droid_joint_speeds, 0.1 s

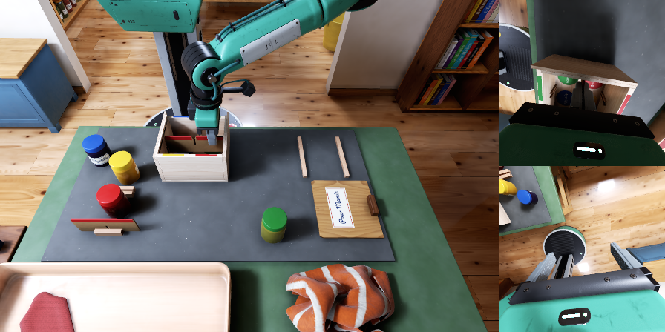R joints 122 65 -86 122 -60 110 -117, 405 -305 360, 0 0 -100, 0 -100 0, 110. L joints 102 45 -111 110 94 -75 154, 546 214 88, 0 0 -100, 100 3 0, 2. Torso joints 537. Camera 1045 309 624, -61 0 -79, -2 100 1

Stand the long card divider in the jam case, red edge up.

[0.00, 0.00, 0.00, 0.00, 0.00, 0.00, 0.00, 0.00, -0.12, -0.02, -0.03, -0.03, -0.11, 0.09, 0.01, 1.00, -0.001]
